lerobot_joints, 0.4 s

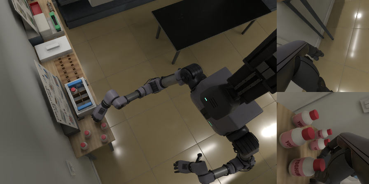R joints 14 22 97 30 -59 -51, 599 -395 954, 41 -33 -85, 73 68 9, 13, tips 14 26 124, 22 65 125, 5 44 70, -11 40 62, -27 38 56. L joints -24 24 128 -150 85 150, 241 205 872, -22 25 -94, -67 66 33, 96, tips 15 12 123, 26 -105 124, 5 -106 125, -16 -106 122, -40 -102 103. Torso joints 527. Base. Camera 633 24 2369, -25 -28 -93, -84 53 7
{"right_j1.pos": 13.7, "right_j2.pos": 22.0, "right_j3.pos": 96.8, "right_j4.pos": 30.0, "right_j5.pos": -58.9, "right_j6.pos": -50.5, "right_grip.pos": 14, "right_thumb_x.pos": 14.5, "right_thumb_y.pos": 26.0, "right_thumb_z.pos": 123.8, "right_index_x.pos": 22.1, "right_index_y.pos": 65.1, "right_index_z.pos": 125.1, "right_middle_x.pos": 5.0, "right_middle_y.pos": 43.7, "right_middle_z.pos": 70.0, "right_ring_x.pos": -11.4, "right_ring_y.pos": 40.3, "right_ring_z.pos": 62.2, "right_little_x.pos": -27.1, "right_little_y.pos": 37.7, "right_little_z.pos": 56.0, "left_j1.pos": -23.9, "left_j2.pos": 23.9, "left_j3.pos": 128.1, "left_j4.pos": -150.1, "left_j5.pos": 85.2, "left_j6.pos": 150.0, "left_grip.pos": 100, "left_thumb_x.pos": 15.0, "left_thumb_y.pos": 12.0, "left_thumb_z.pos": 123.1, "left_index_x.pos": 25.9, "left_index_y.pos": -105.4, "left_index_z.pos": 124.4, "left_middle_x.pos": 5.0, "left_middle_y.pos": -106.2, "left_middle_z.pos": 125.3, "left_ring_x.pos": -16.1, "left_ring_y.pos": -106.3, "left_ring_z.pos": 121.7, "left_little_x.pos": -39.7, "left_little_y.pos": -102.0, "left_little_z.pos": 103.2, "t1.pos": 526.9, "forward.pos": 0.0, "left.pos": 0.0, "turn_left.pos": 0.0}

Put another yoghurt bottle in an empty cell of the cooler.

{"right_j1.pos": 18.3, "right_j2.pos": 28.6, "right_j3.pos": 101.6, "right_j4.pos": 35.0, "right_j5.pos": -67.3, "right_j6.pos": -45.7, "right_grip.pos": 0, "right_thumb_x.pos": 16.1, "right_thumb_y.pos": 36.5, "right_thumb_z.pos": 121.1, "right_index_x.pos": 21.1, "right_index_y.pos": 55.2, "right_index_z.pos": 122.2, "right_middle_x.pos": 5.0, "right_middle_y.pos": 43.8, "right_middle_z.pos": 65.9, "right_ring_x.pos": -11.4, "right_ring_y.pos": 40.3, "right_ring_z.pos": 58.2, "right_little_x.pos": -27.1, "right_little_y.pos": 37.7, "right_little_z.pos": 54.0, "left_j1.pos": -23.9, "left_j2.pos": 23.9, "left_j3.pos": 128.1, "left_j4.pos": -150.2, "left_j5.pos": 85.3, "left_j6.pos": 150.0, "left_grip.pos": 100, "left_thumb_x.pos": 15.0, "left_thumb_y.pos": 11.9, "left_thumb_z.pos": 123.1, "left_index_x.pos": 25.9, "left_index_y.pos": -105.4, "left_index_z.pos": 124.4, "left_middle_x.pos": 5.0, "left_middle_y.pos": -106.2, "left_middle_z.pos": 125.3, "left_ring_x.pos": -16.1, "left_ring_y.pos": -106.3, "left_ring_z.pos": 121.7, "left_little_x.pos": -39.7, "left_little_y.pos": -102.0, "left_little_z.pos": 103.2, "t1.pos": 527.0, "forward.pos": 0.0, "left.pos": -0.1, "turn_left.pos": 0.0}
